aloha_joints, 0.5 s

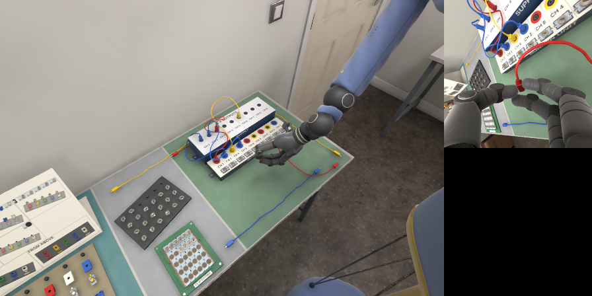R joints 63 91 -118 135 4 -42 -107, 482 -449 134, 62 6 -79, -76 -23 -61, 0, tips 0 -11 159, 15 16 162, -15 0 156. Torso joints 885. Base. Camera 494 119 921, 15 -60 -79, -98 -20 -4
[1.096, 1.584, -2.056, 2.364, 0.075, -0.729, -1.870, 0.00, 0.000, -0.011, 0.159, 0.015, 0.016, 0.162, -0.015, 0.000, 0.156, 0.885, 0.000, 0.000, 0.000]

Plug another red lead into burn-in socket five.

[0.992, 1.628, -2.082, 2.257, 0.399, -0.728, -2.755, 0.00, 0.000, 0.008, 0.144, 0.015, -0.009, 0.147, -0.015, -0.008, 0.151, 0.885, 0.000, 0.000, 0.000]
